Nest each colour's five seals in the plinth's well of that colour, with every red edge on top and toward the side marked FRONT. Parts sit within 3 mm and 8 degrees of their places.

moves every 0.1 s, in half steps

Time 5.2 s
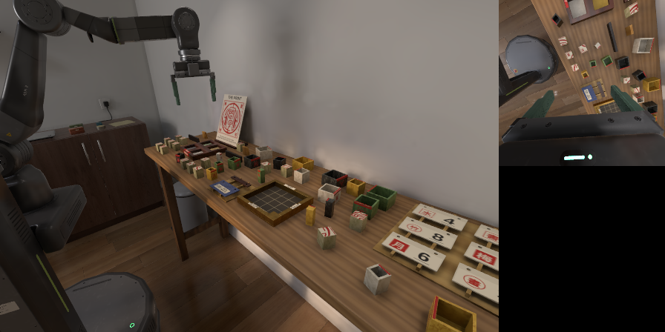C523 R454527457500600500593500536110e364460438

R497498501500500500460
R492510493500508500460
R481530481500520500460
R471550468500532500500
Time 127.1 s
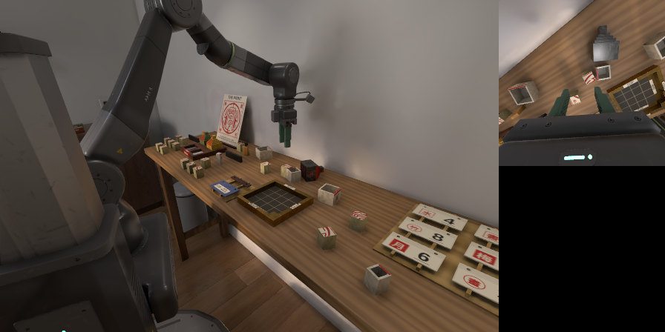C523 R527568455500600500517500401048e459466410

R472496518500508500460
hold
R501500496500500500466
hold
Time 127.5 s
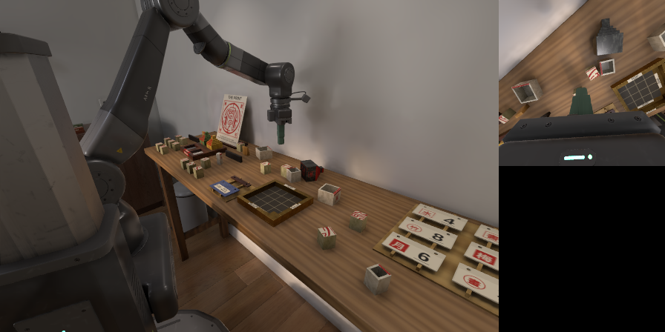C523 R526568456500600500515500401000e458465411

hold
R520510486500498500540
R546522472500494500540
R571532457502492501540
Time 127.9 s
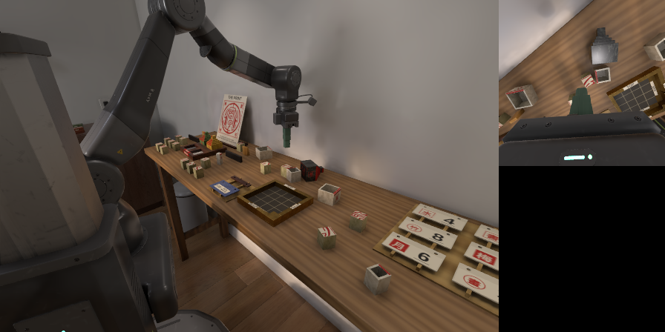C523 R533571452500600500518500402000e461467411

R580536450502492501540
R572532454500492500540
R557526465500492500540
R538516476500496500539
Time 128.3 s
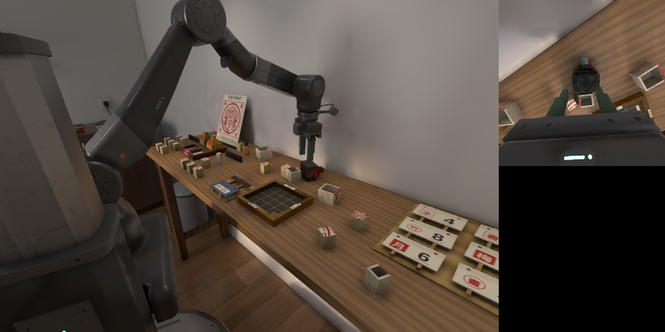C523 R547578443499600500524501403062e473474409

R522510485499498497500
R509502493
hold
R498500499500500500500
hold
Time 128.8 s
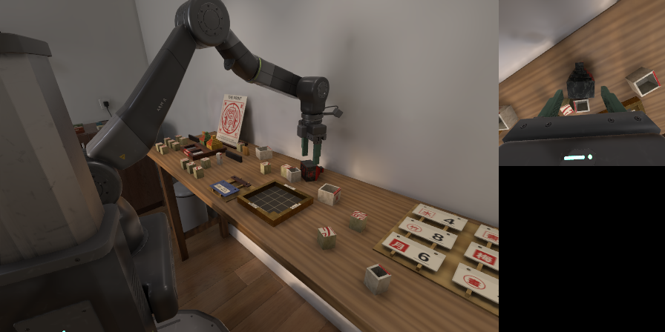C523 R550579442500600500524500403073e475476409

hold
hold
R497504501500506500500
R499514504500510500500
R499530502500508500500
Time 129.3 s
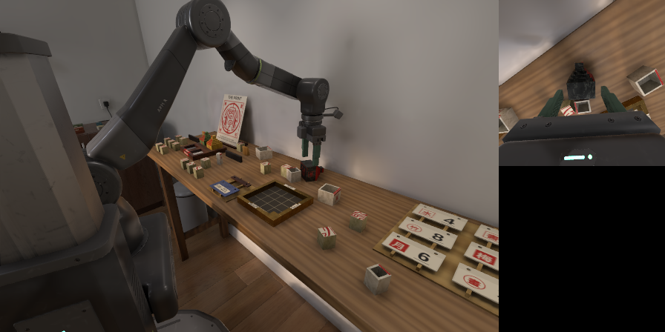C523 R550581442500600500520500402073e475477409

R498540499
R498544499
R497542501
R498526499
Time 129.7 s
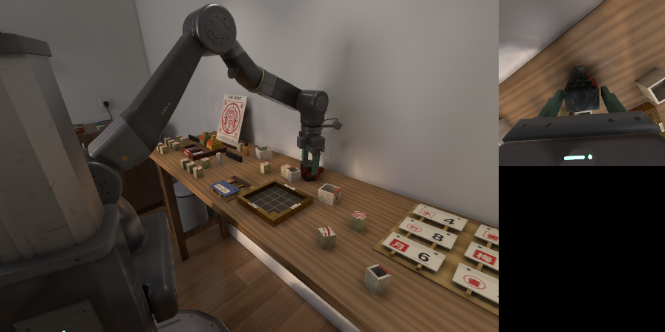C523 R550590443500600500519500402073e478481412

hold
hold
R498498499500500500460
R498500499500500500460
R498500499500500500460
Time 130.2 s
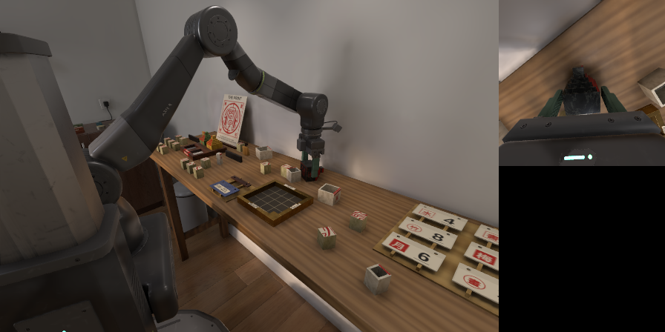C523 R550591442500600500519500402073e479481412

hold
R498498499500500500460
R498498499500500500490
R498498499500500500490
R498498499500500500490
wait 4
R498468499
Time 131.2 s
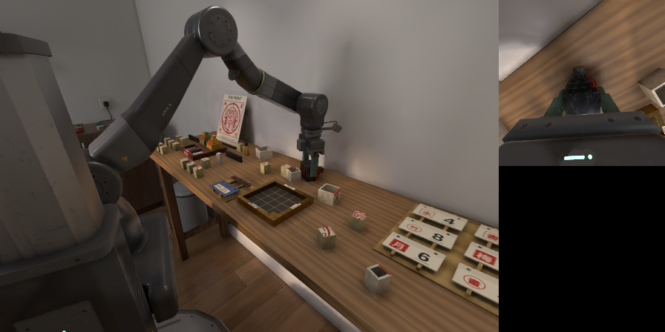C523 R550591442500600500519500402058e479481412

R493436502500502500500
R469416508501510498500
R439420516500522500500
R409450523500532500500
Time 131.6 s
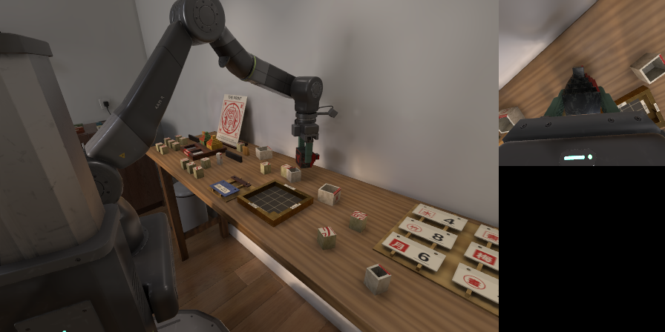C523 R543576444500600500511500401058e470472409

R390482529500538500500
R383498530500540500500
R383498530500540500500
R383498530502540501500
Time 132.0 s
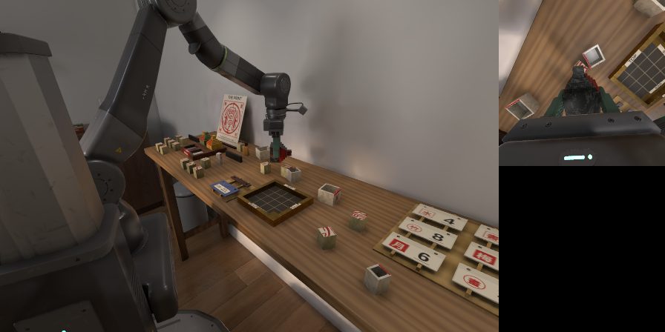C523 R522575450500600500485500401058e455463409

R381498530502542501500
R381498530500542500500
R385498529499540502500
R404500525499534502500
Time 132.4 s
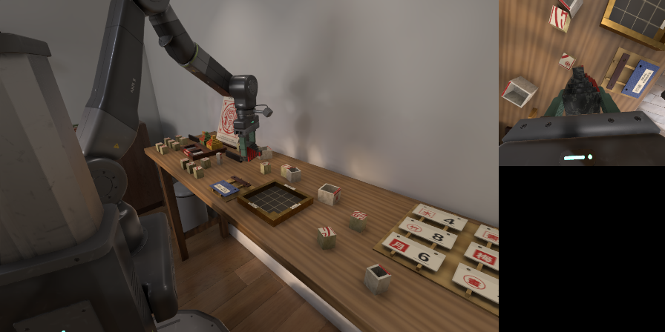C523 R493575458500600500452500412058e441457409

R426498518500526500500
R459496509502514501500
hold
R501498498
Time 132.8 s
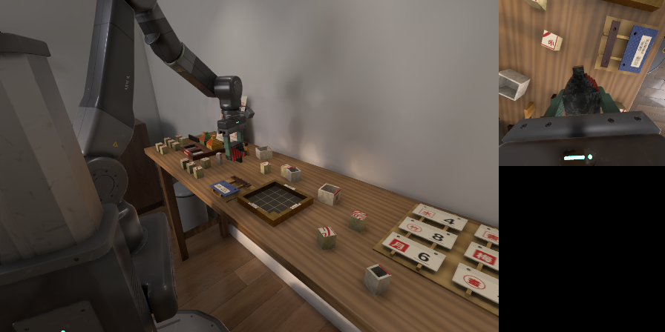C523 R483576460500600500441500419058e436456409

hold
hold
hold
R499522497
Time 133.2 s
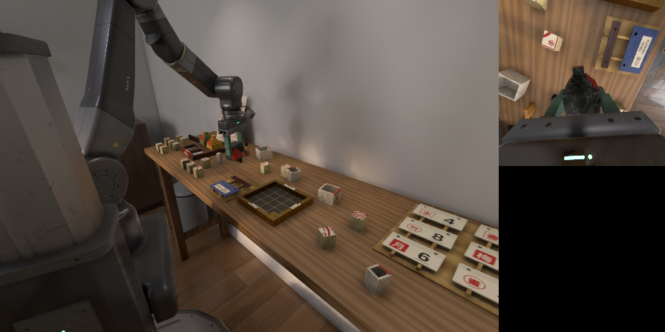C523 R483576461500600501442500419058e436456409

R498548499
R500560500
R499554497
R499538497
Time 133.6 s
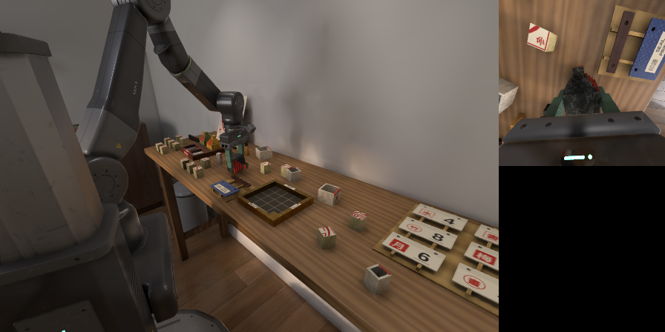C523 R483589460499600500442500419058e440461416

R498518499
R499504497
R499500497500502500512
hold
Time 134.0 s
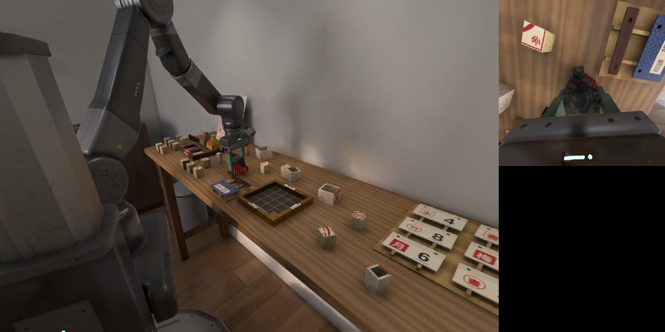C523 R483591460499600500441500419058e441462417

hold
hold
hold
hold
R498498499509500512500
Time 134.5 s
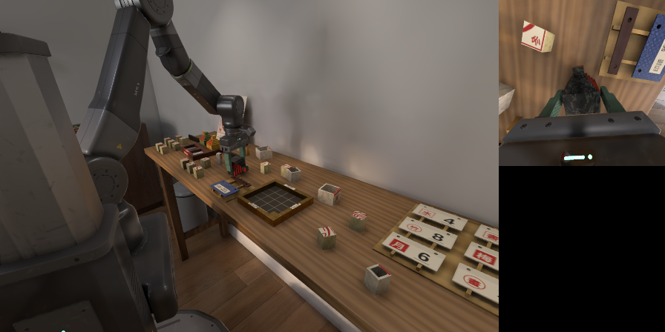C523 R483591460499600500441500419070e441462417

R498498499517500523500
R501498498522500529500
R498498499522500529500
R497498501522500529500
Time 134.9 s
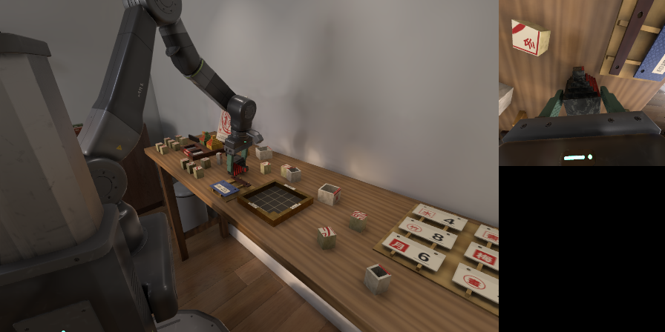C523 R483591461480597514441500419070e448463414

R496498499522500529500
R498498499521500531500
R498498499521500531500
R498498499522500529500
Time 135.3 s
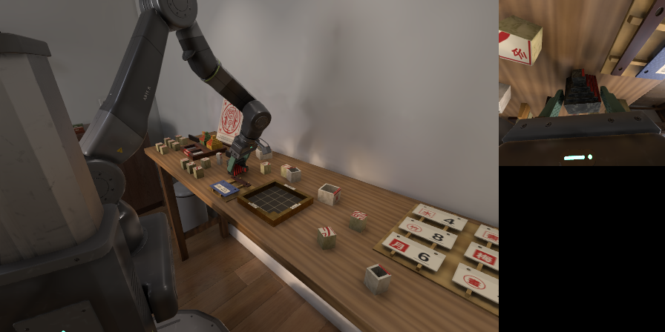C523 R483591461459587529441499419070e458466412

R496498499522500529500
R496498499522500529500
R498498499520500526500
R500498500513500517500
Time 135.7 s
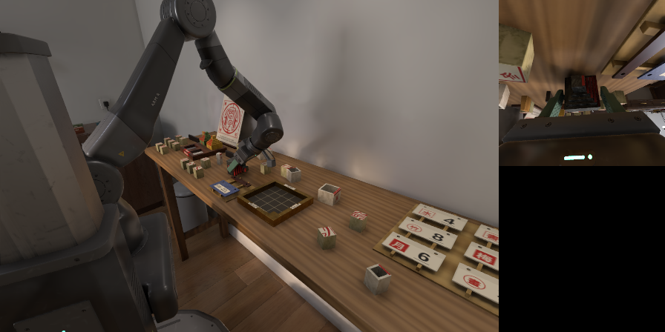C523 R482591461443570542441500419070e468472411

R498498499
hold
R498498499500500500460
R500498500500500500460
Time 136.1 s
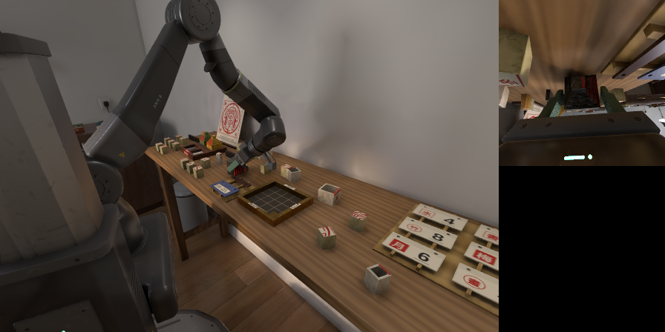C523 R482590461441568543441500419070e470473411

R498500499498500499460
R498500499
hold
R498498499501500498460
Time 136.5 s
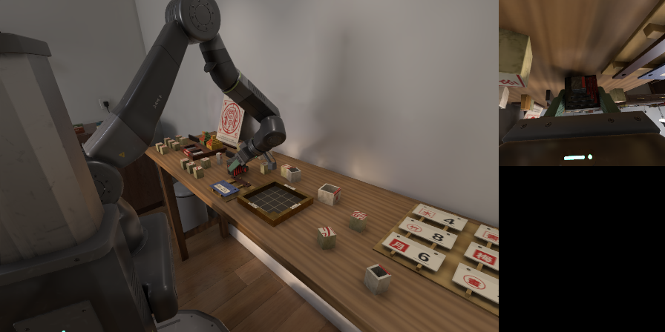C523 R482590461441568543441499419058e469473411

R498498499501500498490
R498498499500500500490
R500498500500500500490
hold
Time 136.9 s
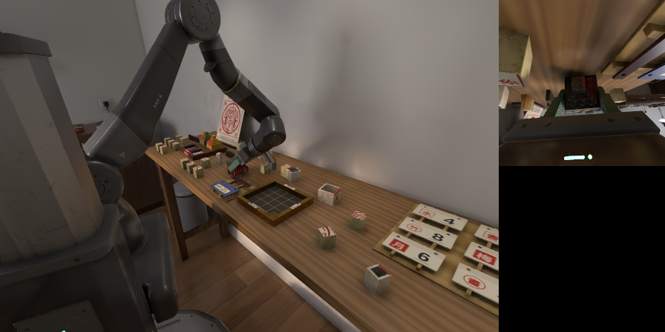C523 R482590461441568543441499419058e469473411

hold
R498498499
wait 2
R498468499
R498436499499500497500
R499420497491500484500
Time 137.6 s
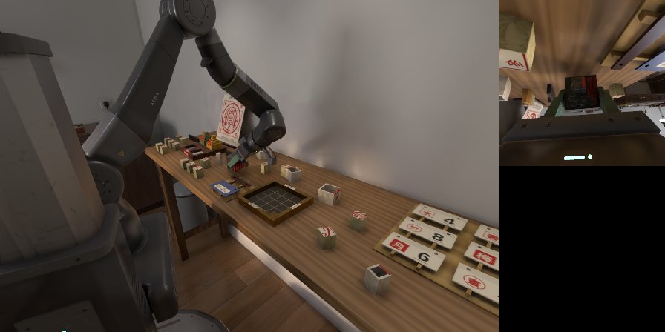C523 R482584461442569542441500419058e466469408

R499422497479500469500
R499446497469500457500
R499474497463500450500
R503490499461500448500
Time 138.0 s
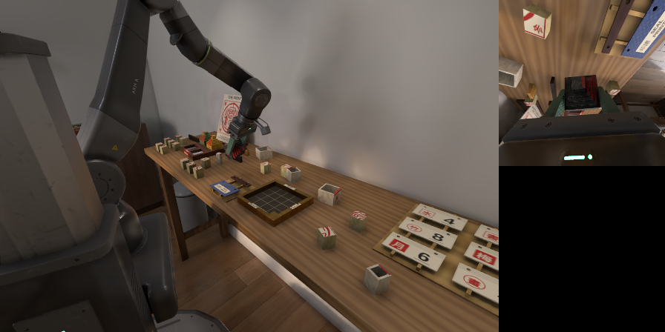C523 R482573461461588528441500419058e447457404

R503494497461500448500
R503498497462500446500
R501502496462500446500
R501506496462498446500
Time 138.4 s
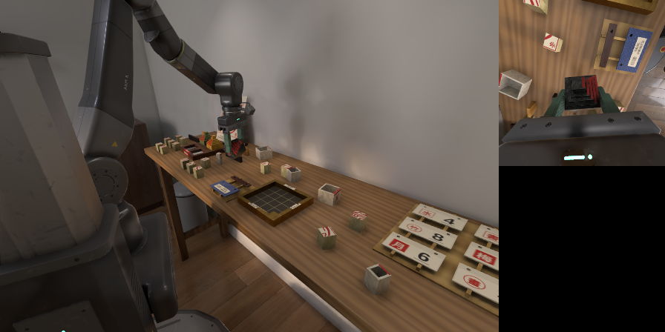C523 R483573460504600496441499419058e434455408

R503508497462498446500
R501512496462500446500
R501514498463500449500
R501512498469500455500
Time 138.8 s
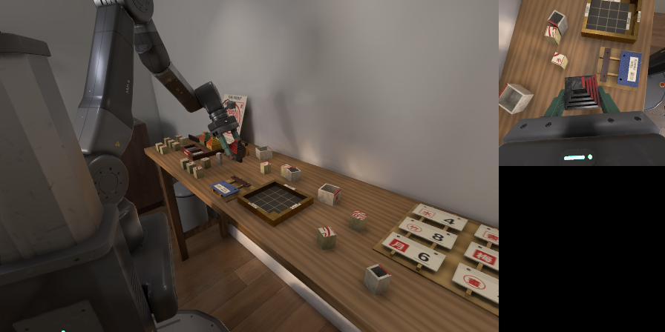C523 R484575460541586469441500419058e428461421

R501508498476500466500
R499502497486500480500
hold
hold
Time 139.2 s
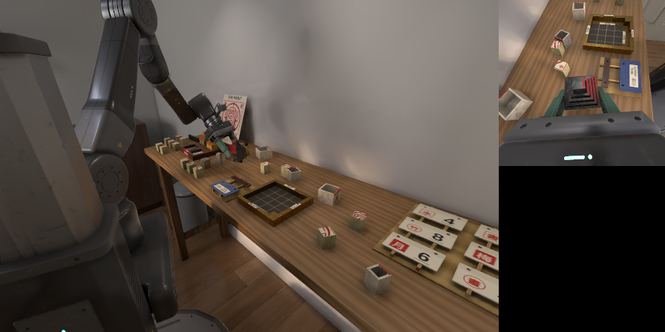C523 R484577460555574460441500419058e426465428

hold
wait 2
R499498496
hold
hold
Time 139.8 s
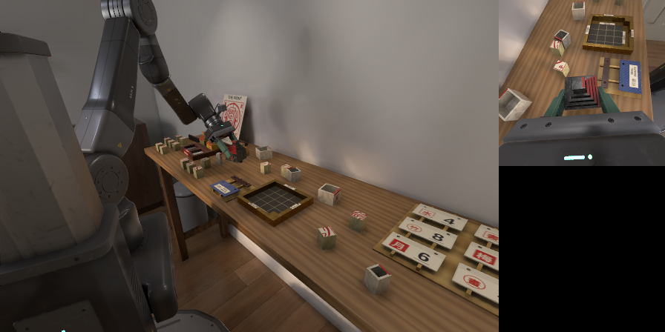C523 R484577459554574460441500419058e427465428

hold
R499522497
R499550497501500503500
R499560497
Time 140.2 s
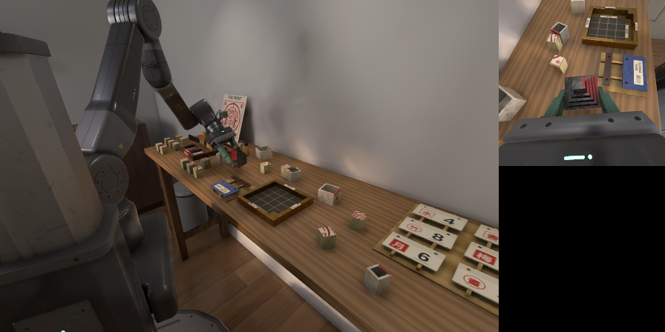C523 R484583459554574460441500419058e428468431

R497554497502500501500
R497538497502500501500
R499520497
R499506497
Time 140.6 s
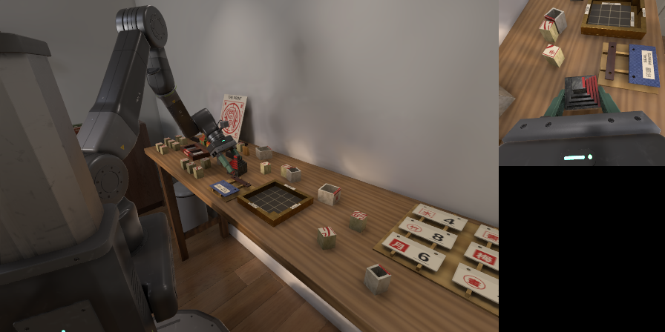C523 R484592459554575461441500419058e429473436

R499504497500500500512
hold
hold
hold
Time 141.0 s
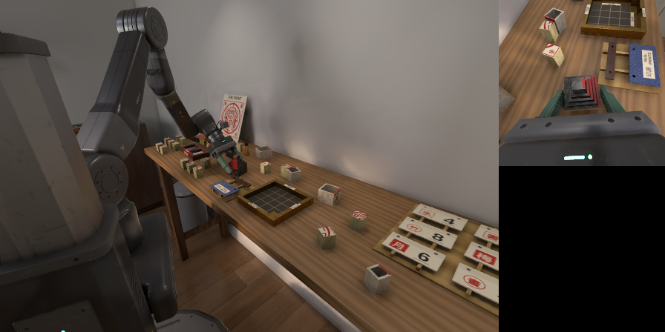C523 R484592459554574460441500419070e429473437

hold
hold
hold
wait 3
R498496499
